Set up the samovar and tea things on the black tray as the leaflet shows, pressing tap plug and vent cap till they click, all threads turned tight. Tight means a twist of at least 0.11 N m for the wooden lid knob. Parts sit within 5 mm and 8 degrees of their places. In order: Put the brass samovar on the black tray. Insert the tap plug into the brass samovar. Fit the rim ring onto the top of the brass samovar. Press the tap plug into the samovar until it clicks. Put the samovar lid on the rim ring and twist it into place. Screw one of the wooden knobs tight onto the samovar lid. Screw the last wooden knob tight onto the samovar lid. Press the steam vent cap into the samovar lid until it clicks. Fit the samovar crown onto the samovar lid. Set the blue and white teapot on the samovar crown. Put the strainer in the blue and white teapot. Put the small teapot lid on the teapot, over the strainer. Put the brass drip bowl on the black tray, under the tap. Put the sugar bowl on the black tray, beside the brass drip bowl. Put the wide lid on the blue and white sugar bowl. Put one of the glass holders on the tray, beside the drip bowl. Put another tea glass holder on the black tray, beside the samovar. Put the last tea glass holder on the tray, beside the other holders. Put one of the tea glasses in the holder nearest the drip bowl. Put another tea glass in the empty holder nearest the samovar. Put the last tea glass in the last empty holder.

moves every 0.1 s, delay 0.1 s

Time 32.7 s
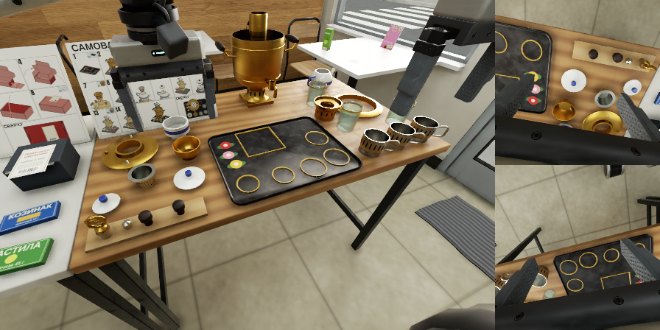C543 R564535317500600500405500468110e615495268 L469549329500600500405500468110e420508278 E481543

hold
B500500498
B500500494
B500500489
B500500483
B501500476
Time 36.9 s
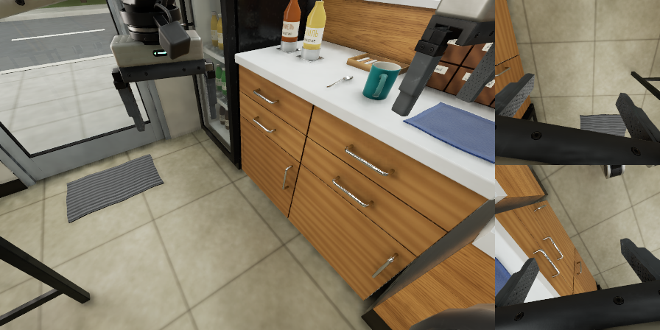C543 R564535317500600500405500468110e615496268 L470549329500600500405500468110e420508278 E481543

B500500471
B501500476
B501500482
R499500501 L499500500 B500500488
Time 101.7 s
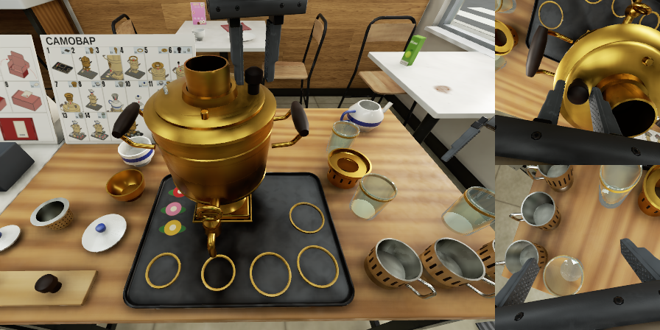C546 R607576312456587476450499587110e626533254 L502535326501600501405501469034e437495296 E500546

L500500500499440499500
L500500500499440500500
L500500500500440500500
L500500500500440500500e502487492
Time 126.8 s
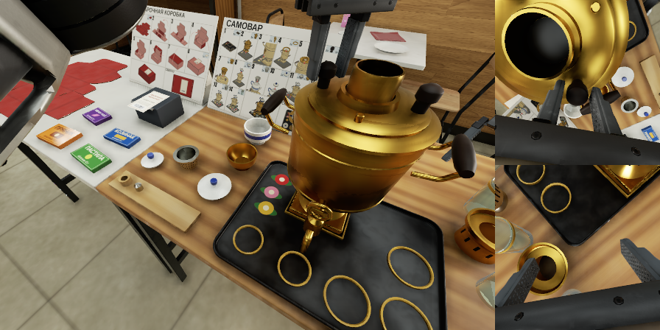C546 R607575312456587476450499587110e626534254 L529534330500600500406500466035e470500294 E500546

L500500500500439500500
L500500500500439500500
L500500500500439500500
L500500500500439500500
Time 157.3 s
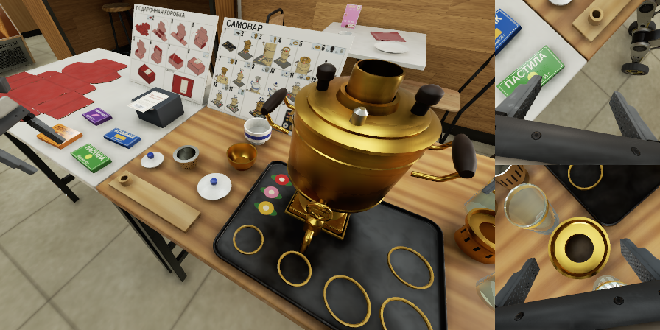C546 R622583298456586475450500587110e629531241 L384586339549587500501500400092e383534272 E500546

hold
R498510498
R495520496
R493524495
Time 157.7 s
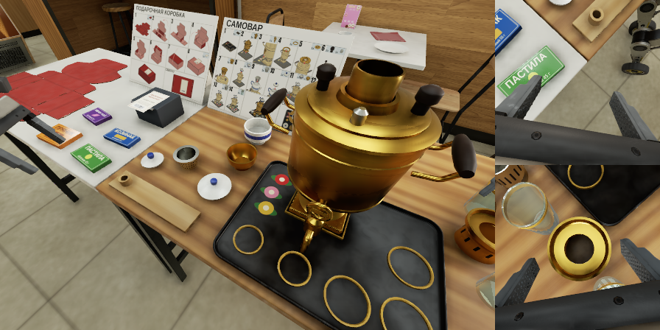C546 R621586297456586475450500587110e629532241 L384586339549587500501500400092e383533272 E500546

R494521496
R495516497
R497511498500501499479
R498506499
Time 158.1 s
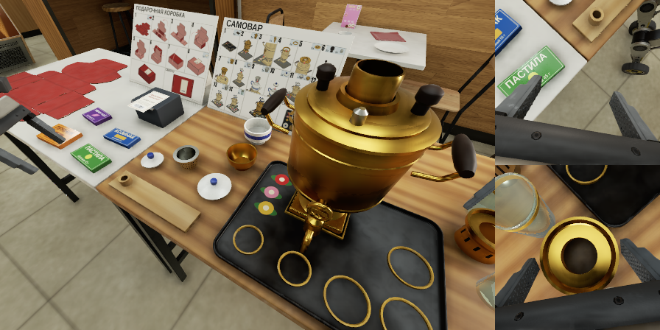C546 R619594295456586475451500587110e629532240 L384586339549587500501500400092e383533272 E500546

R499502500500500500500
R500502500
R500500500
R499491500
R499479501500499500500
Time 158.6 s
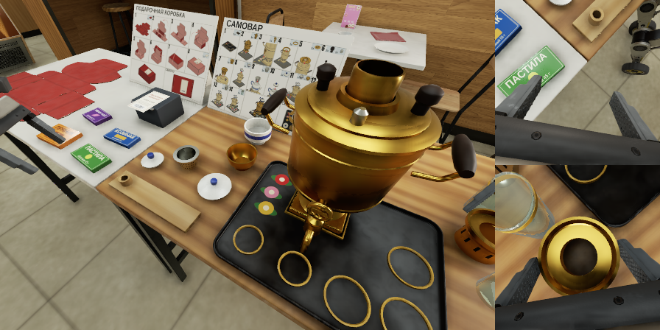C546 R619594295457587475451501587103e629532240 L384586339549587500501500400092e383533272 E500546

R497469502
R495465504500501500500
R492460507500503500500
R488455510500505500500
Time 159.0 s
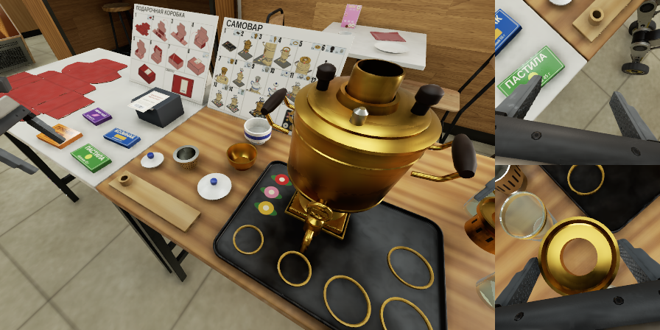C546 R617583296457587475451501587103e629531239 L384586339549587500501499400092e383533272 E500546

R483450515500508500500
R479448518500510501500
R479453520500511501500
R482460520500511500500e496493518 Le499500500
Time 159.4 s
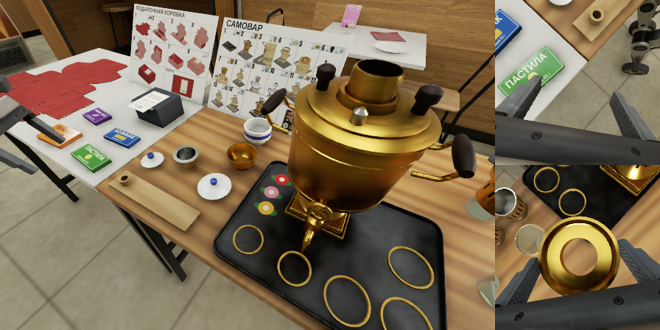C546 R611563302455587480461500592103e629530243 L384586339549587500501500400092e383533272 E500546

R481461522500512500500e495486519 Le500501500
R478455527500514500500e493482523 Le500502500
R475452531500516500500e490481528 Le500497500
R474454531500517500500
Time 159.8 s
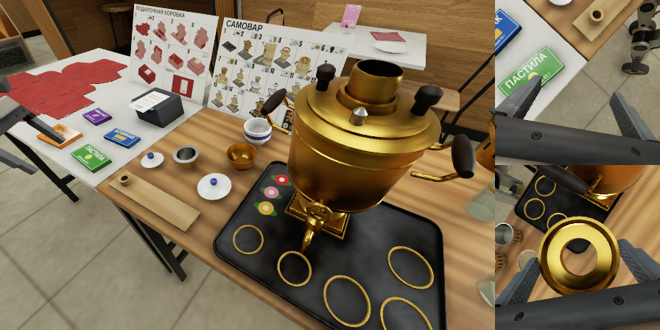C546 R602545312452587489478501598103e627525252 L384586339549587500501500400092e383534272 E500546

R472456529501519501500
R466456527501521501500
R459457522500522500500
R452459515500524500500
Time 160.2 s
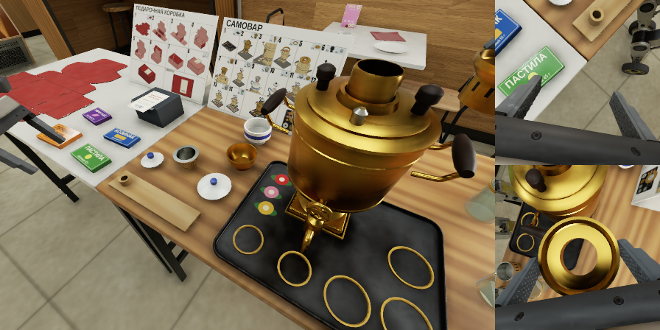C546 R590525324450587502506500600103e621518263 L384586339549587500501499400092e383533272 E500546

R447465507501523500500
R444472498501521500500e491482506
R443480492500517501500e491483506
R443489488499513501500e490486508
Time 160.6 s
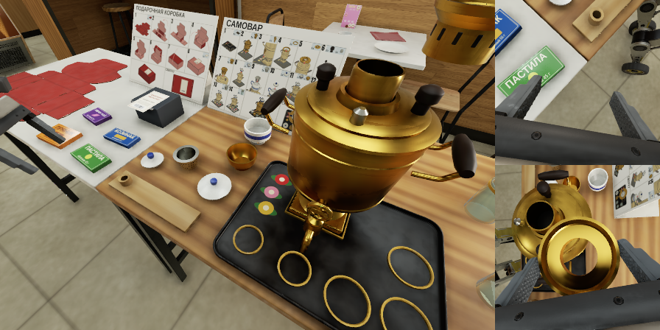C546 R568510328455587519538499593103e617510268 L384586339549587500501499400092e383533272 E500546

R449497487500508501500
R459503489500504500500
R473504492
R488503496
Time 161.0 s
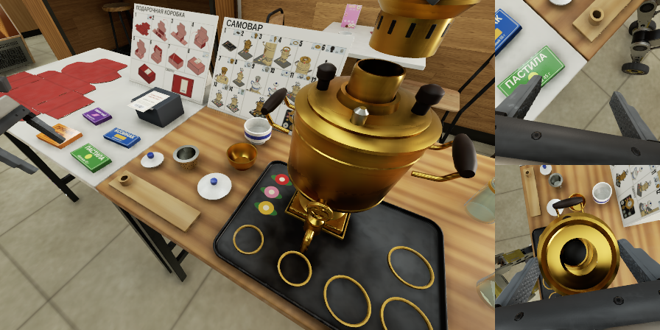C546 R547508323457587525550499587103e613505272 L384586339549587500501500400092e383533272 E500546

hold
hold
hold
R500507499500500501500
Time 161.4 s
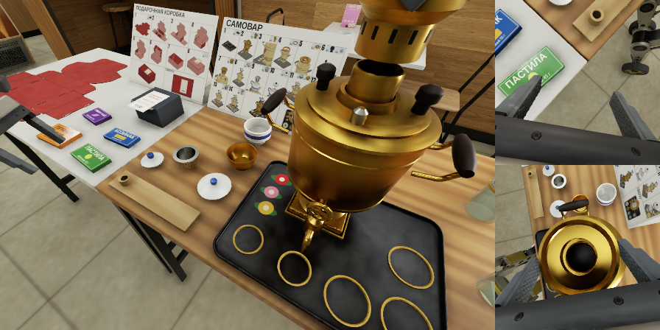C546 R543509322457587525550500587103e612505273 L384586339549587500501500400092e383533272 E500546

R501514498
R501516498499499501500
R500515499
R500515500500500500500
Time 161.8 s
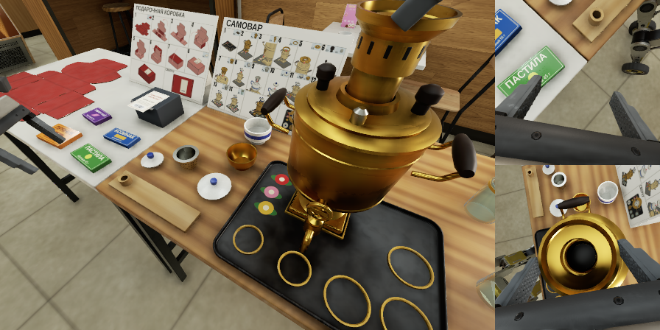C546 R544513321456586524550501587103e614508272 L384586339549587500501500400092e383533272 E500546

R500514500
R500512500
R500510500
R500507500
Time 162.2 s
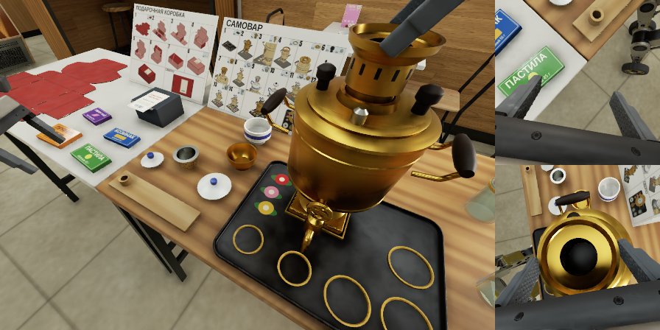C546 R543519321456586524550501587103e615511271 L384586339549587500501500400092e383533272 E500546

R500505500
R500503500
R500502500500500500510
hold
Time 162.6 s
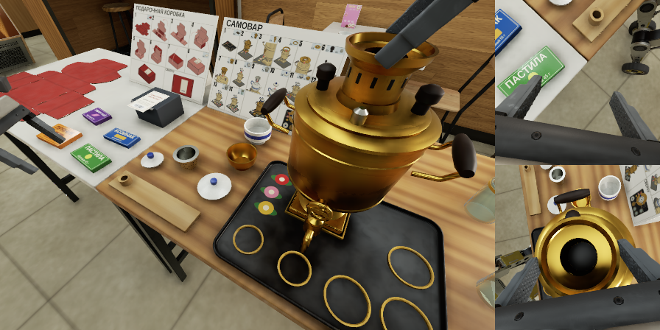C546 R543522321456586525550501587103e616512270 L384586339549587500501500400092e383533272 E500546

hold
hold
R501498500500501500500
R504491499499505499500
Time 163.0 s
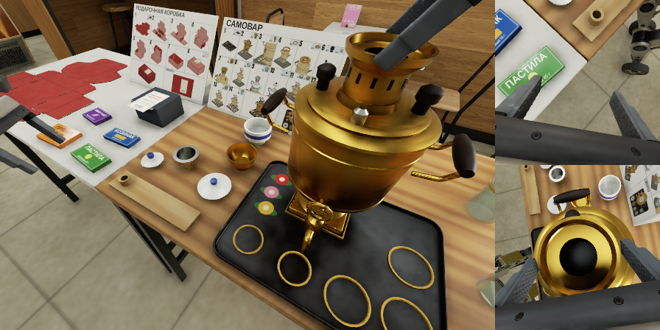C546 R543522321456586524550501587110e616512270 L384586339549587500501500400092e383533272 E500546

R510483498499511499500
R519478499499519498500
R529477501498525498500e502486489
R539483504498530498500
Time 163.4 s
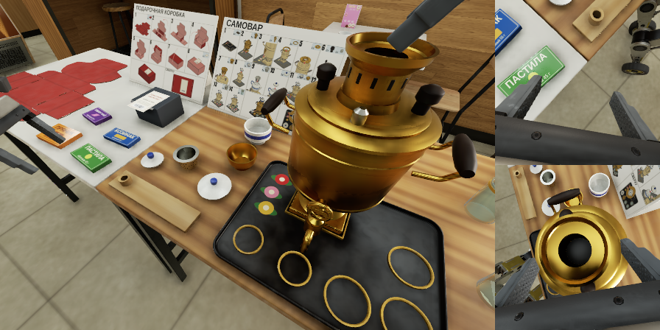C546 R548516321462587530563501578110e616509269 L384586339549587500501500400092e383533272 E500546

R546491507498532498500
R552500509497533498500
R556507511497533498460
R559513512497533499460
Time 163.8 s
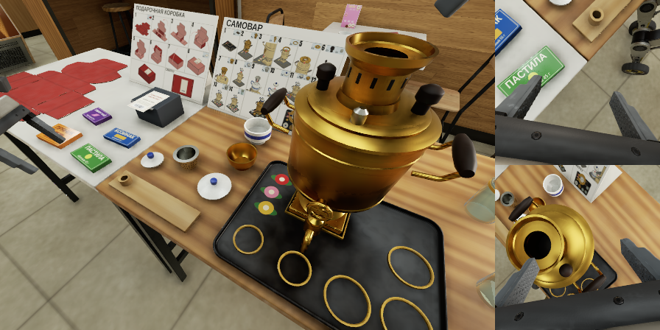C546 R567511324480590540591501542110e619507263 L384586339549587500501500400092e383533272 E500546

R560517513498532499460
R561521513497532499470
R561523513497533500500e506508490
R561526513497533500500
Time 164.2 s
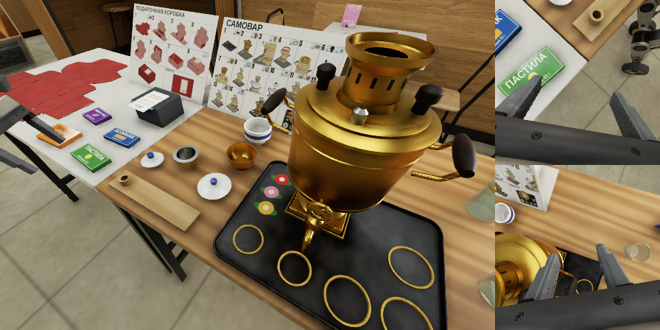C546 R592518329501591541600501495039e622511258 L384586339549587500501500400092e383533272 E500546

R560529512497533500500
R557533511497533500500
R555535509498533501500
R552537507498532501500
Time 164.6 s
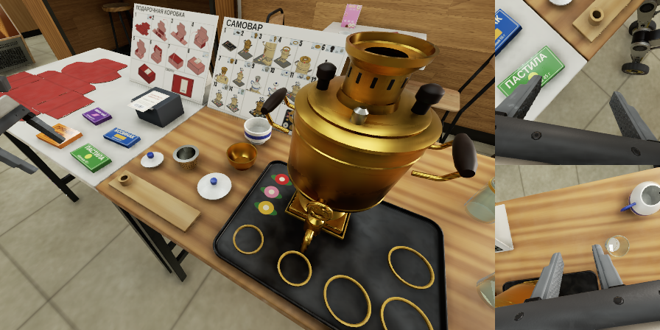C546 R617530334518593531585501448040e624515256 L384586339549587500501500400092e383533272 E500546

R549540505498532501500
R544543503498533502500
R540544502499533502500
R536546501499533502500e496507512
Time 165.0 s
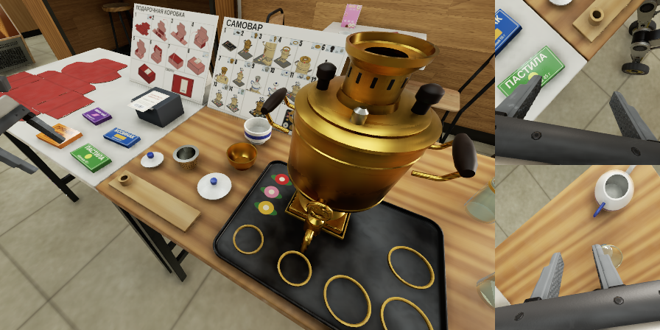C546 R638547336527595517551500414040e624519258 L384586339549587500501500400092e383533272 E500546

R532549500499532502500e494506515
R527552499500532503500
R521551498500531503500
R514544498500526502500
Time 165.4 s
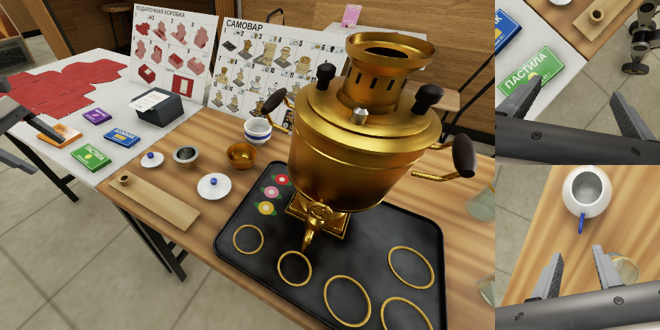C546 R653567335528596501505500400040e621522264 L384586339549587500501499400092e383533272 E500546

R508534499500520501500
R503518499501511500500
R501506500
R500500500500500500500
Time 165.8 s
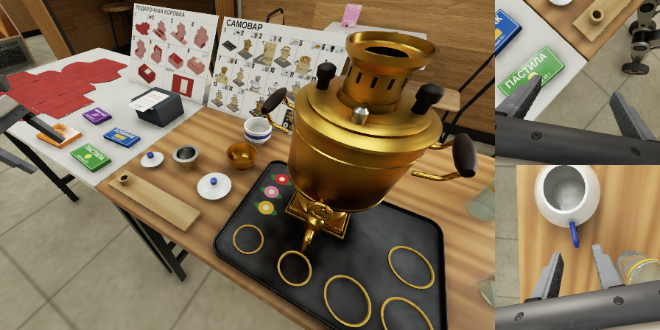C546 R657582334525597494475500403040e618527270 L384585339549587500501500400092e383533272 E500546

hold
hold
R504510500501501504500
R507521501502501507500
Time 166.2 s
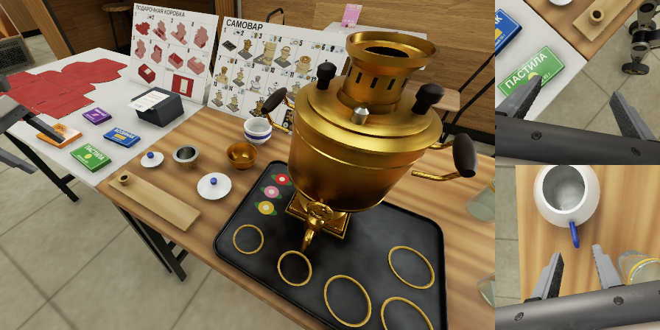C546 R657582334525597493475500403040e618527270 L384585339549587500501500400092e383533272 E500546

R507529501501501505500
R504530500
R503527499
R503522499
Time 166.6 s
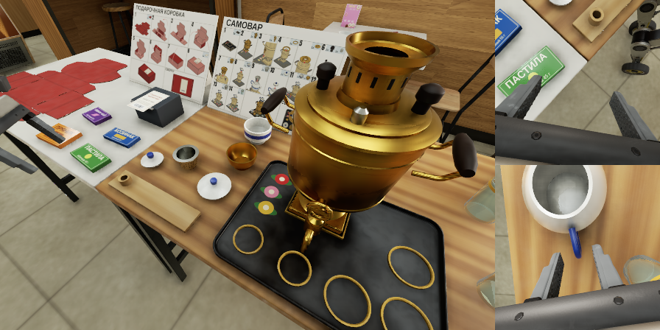C546 R659593335518598494474499404040e616532274 L384585339549587500501500400092e383533272 E500546

R502516500
R501512500
hold
hold
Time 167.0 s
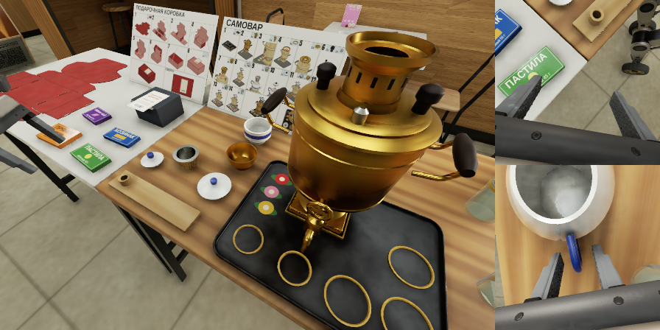C546 R660600334518598494474500404040e614535276 L384585339549587500501500400092e383533272 E500546

hold
R500500500500500500460
hold
hold
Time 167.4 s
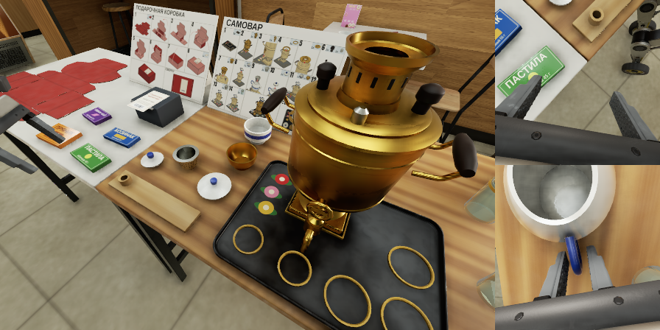C546 R660601334518598494474500404011e614535276 L384585339549587500501500400092e383533272 E500546

hold
R500497500
R500491500
R500484500
R500480500
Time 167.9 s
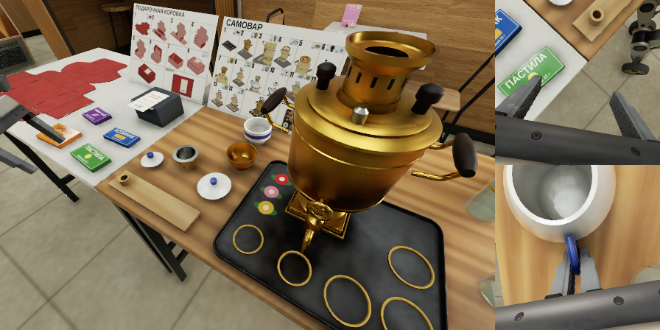C546 R660599334518598495474499403009e614535275 L384585339549587500501499400092e383533272 E500546

R501483500
R501491500
hold
hold
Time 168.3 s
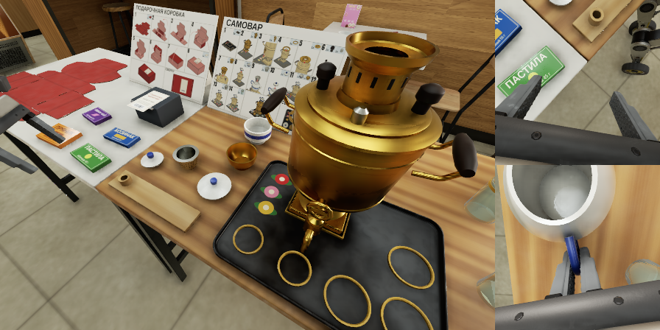C546 R660593334518598495474500404009e615532275 L384585339549587500501500400092e383533272 E500546

R489487502500501499500
R476475504
R465463505500502499500
R458457505500502499500
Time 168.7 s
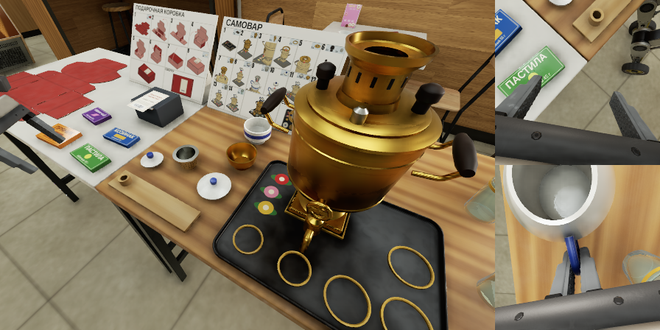C546 R655588335518598495473500404009e617530272 L384585339549587500501499400092e383533272 E500546

R454454506500502500500
R453454505500502500500
R451455505500503500500
R450455504499503500500
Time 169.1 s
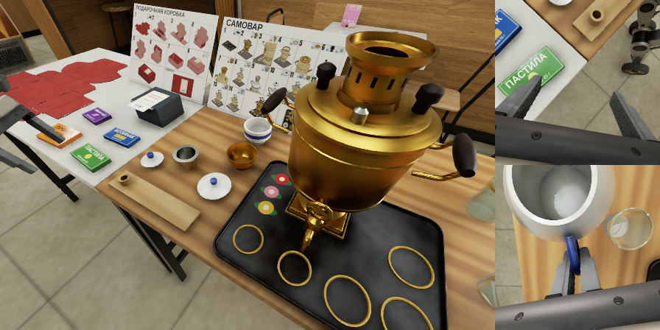C546 R637570337518598495469500405009e619523269 L384585339549587500501499400092e383533272 E500546

R450455504499502500500e489481513
R450456504500502500500e487477514
R450457504500502500500e484472513
R449457503500502499500e480465512
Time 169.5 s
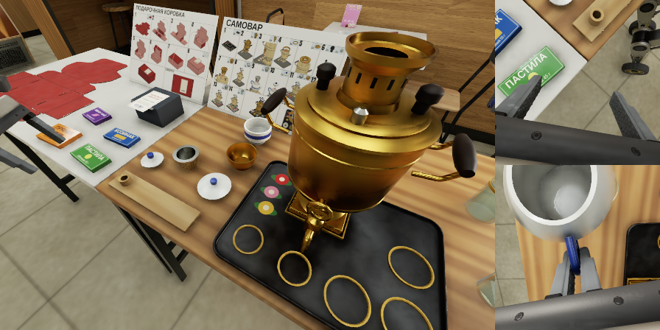C546 R616552339518598494465500406009e615516273 L384586339549587500501499400092e383533272 E500546

R448457503499502499500e475460510
R448458502499502499500e471458508
R448459501500502500500e467456507
R447460501500502500500e463460506
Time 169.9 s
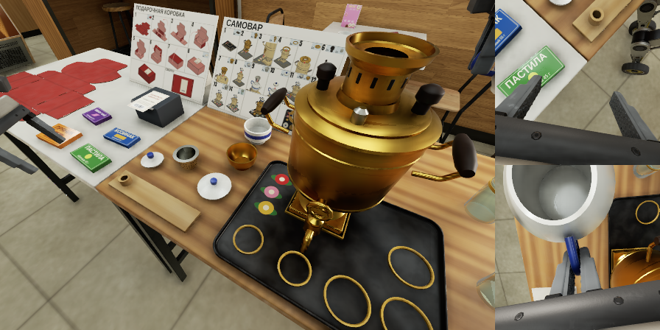C546 R595534340518598493462500407009e605500278 L384586339549587500501499400092e383533272 E500546

R447461500500503499500e460465506
R446464499e459472507
R445466497500502499500e458476507
R443468496500503500500e454478504
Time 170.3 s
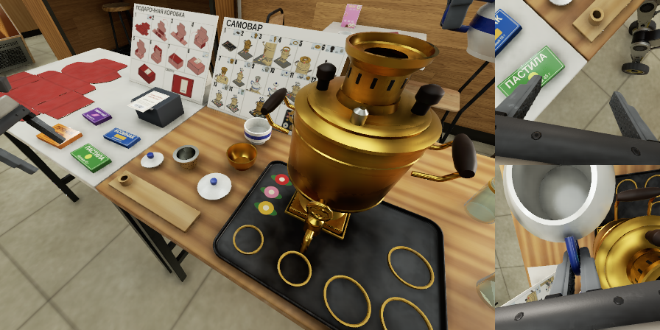C546 R572518340518598493459500409009e589485280 L384586339549587500501499400092e383533272 E500546

R442472494500503500500e453481502
R442477491500503499500e453483500
R442486487500503499500e458487498
R443495484500504499500e466492498
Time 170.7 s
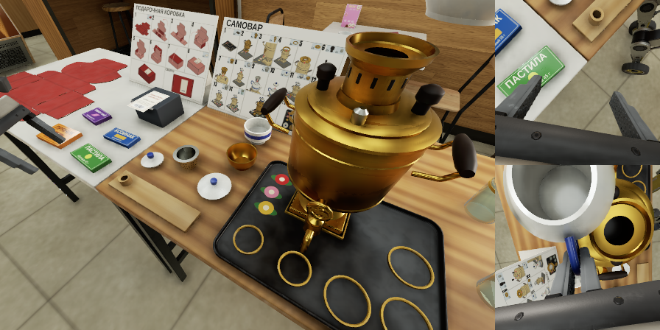C546 R547507338517598492455501411009e570477282 L384586339549587500501499400092e383533272 E500546

R454504485499503500500e478496498
R469508488499502500500e488497498
R486506493e496499499
Re499500499 L500500500
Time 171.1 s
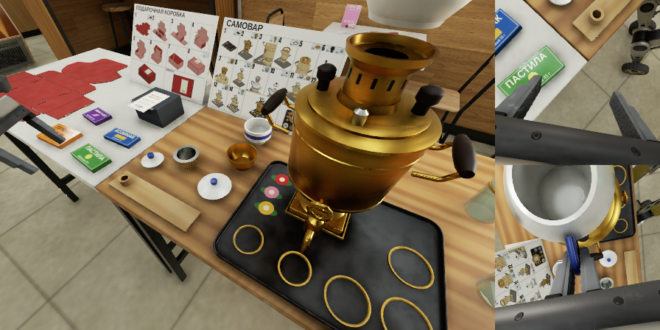C546 R528507332516598491450501413009e559474281 L384586339549587500501499400092e383533272 E500546

hold
hold
R502507499499501499500
R503515499
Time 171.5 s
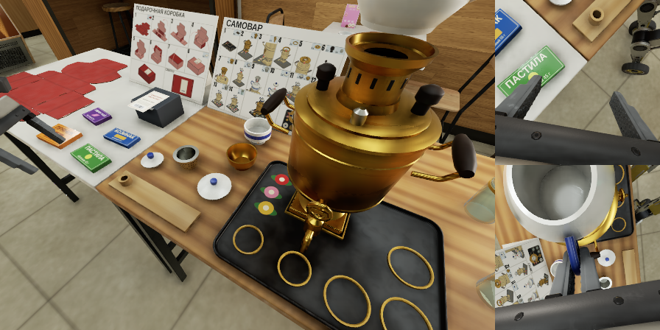C546 R526508331516598491450500413009e559474280 L384586339549587500501499400092e383533272 E500546

R503517500499501499500
R502513500
R500510499
R500507500
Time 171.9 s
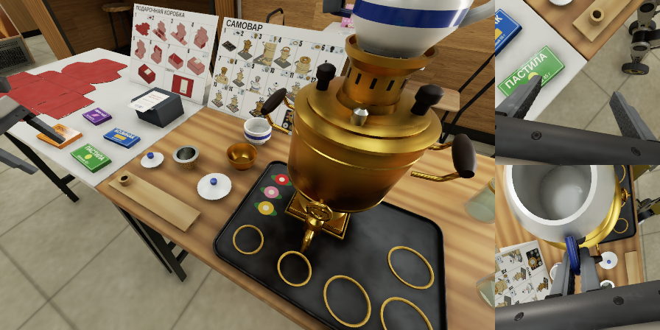C546 R527514331516598490449500414009e563474281 L384586339549587500501499400092e383533272 E500546

R500503500
hold
hold
R500501500500500500521
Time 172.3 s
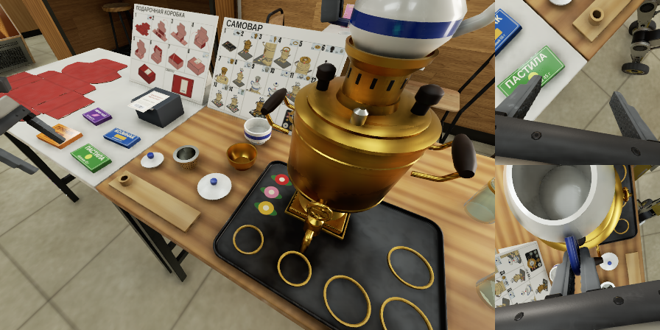C546 R527516331517598490449500414009e563475281 L384586339549587500501500400092e383533272 E500546

hold
hold
hold
R499494500501498502500
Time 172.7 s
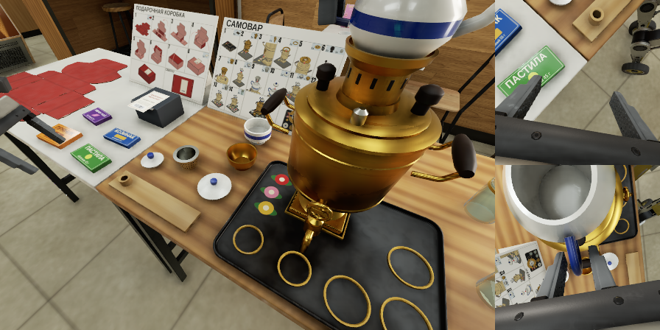C546 R527516331517598490449500414030e563475281 L384586339549587500501500400092e383533272 E500546

R498483501502494504500
R496474501503491506500
R495470501504490507500
R494469497504489509500
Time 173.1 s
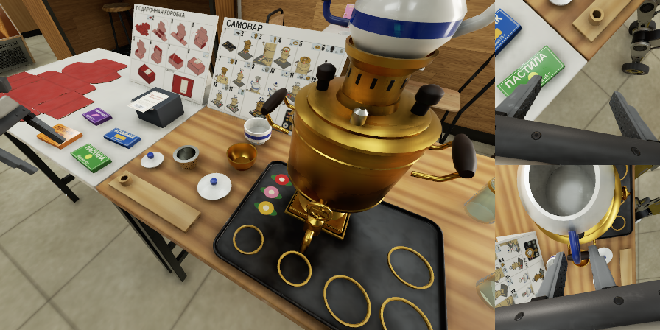C546 R526509331511599495457500410030e563474280 L384586339549587500501500400092e383533272 E500546

R494471490504487511500
R494482478503483510540
R495499465501479506540
R498513459500475502540
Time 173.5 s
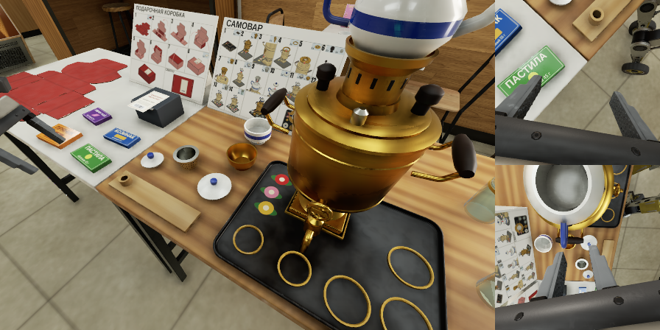C546 R524499325498600501478500402047e568471276 L384586339549587500501500400092e383533272 E500546

R502521460500471498536
R505524464500469496500
R508524469500469494500
R510524474501470494500e519505493
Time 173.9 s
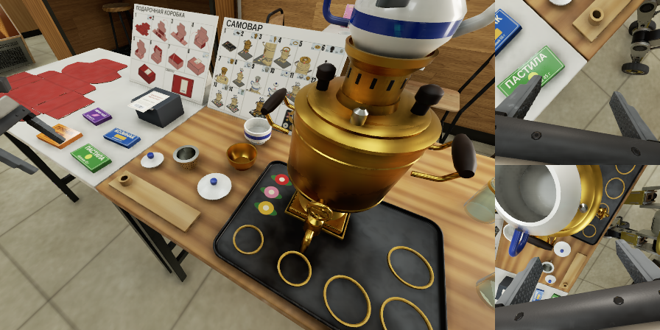C546 R525508309501600501521501402098e581472271 L384586339549587500501500400092e383533272 E500546

R512524477502470494500
R513525478503470494500
R515527479504470493500
R518531478506471493500
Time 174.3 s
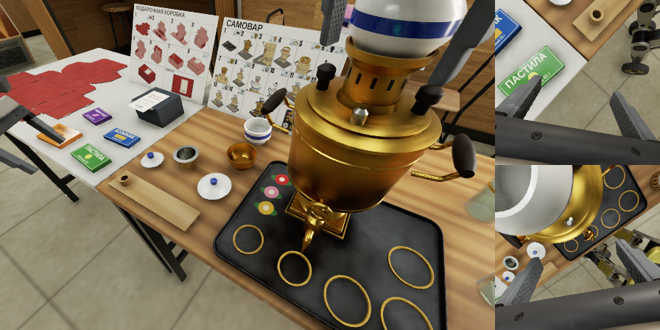C546 R530519299509599507561500421098e590474268 L384586339549587500501499400092e383533272 E500546

R523535475507473494500
R523534475506480495500
R520529480504489497500
R512518488502496498500
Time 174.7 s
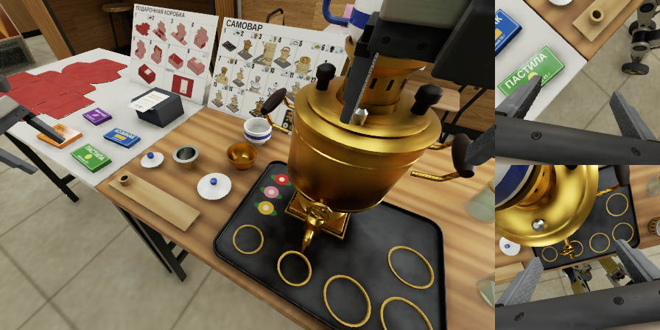C546 R539533289513597521584500446098e601481264 L384586339549587500501500400092e383533272 E500546

R505508495
hold
hold
R501500500500500500500
hold
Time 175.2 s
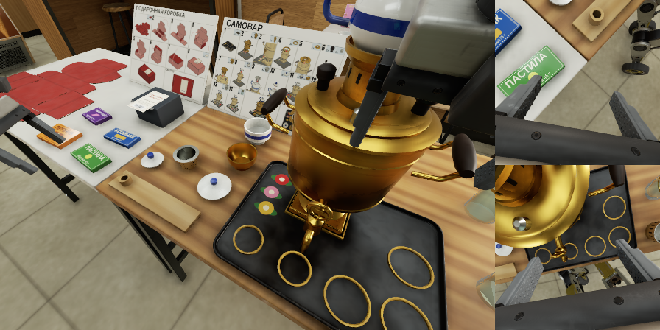C546 R541536287513597522585500448098e605483263 L384586339549587500501500400092e383533272 E500546

hold
B499500497
B495500487
B490500472
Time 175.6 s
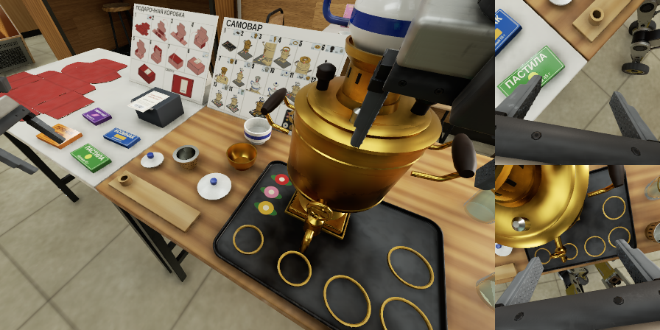C546 R541536287513597522585500448098e605484262 L384586339549587500501499400092e383533272 E500546

L501499500 B485501458
L502499501 B481501446
R500500499 B478501437
B475501430
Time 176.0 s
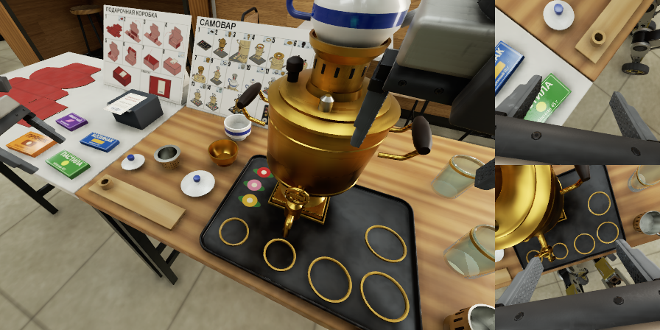C546 R541536287513597522585500448098e605484262 L384586339549587500501499400092e383533272 E500546

B474502426
L500500500 B474502425
B475502427
B476501433
